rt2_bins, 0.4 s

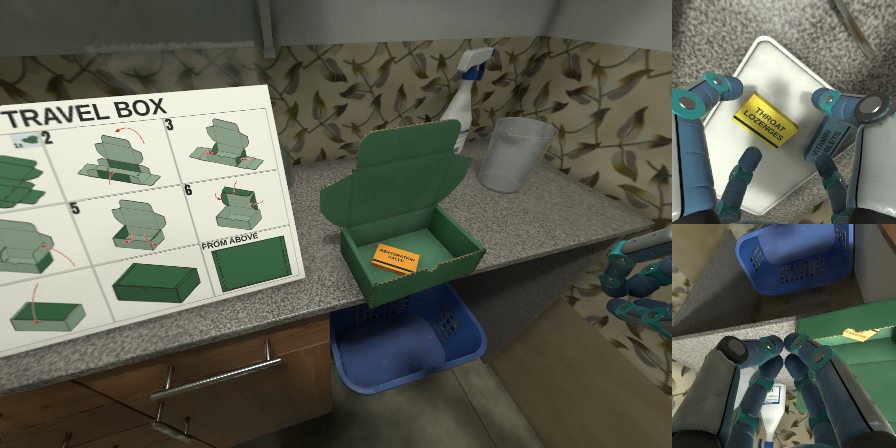R 318 -197 177, 41 0 -91, 52 82 24, 7, tips 0 -10 123, 10 0 127, 0 10 123, -10 0 123. L 215 663 81, 2 -4 -100, -94 -35 0, 59, tips 0 36 123, 47 0 123, 0 -36 123, -48 0 123. Base. Head 12 42. Camera 157 18 358, 73 16 -67, 21 -98 0

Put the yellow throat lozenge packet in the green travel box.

0 128 128 128 128 128 128 241 128 128 128 128 128 128 128 128 128 128 128 128 150 145 129 135 130 139 135 128 128 128 128 128 128 128 128 128 128 128 128 128 128 128 128 128
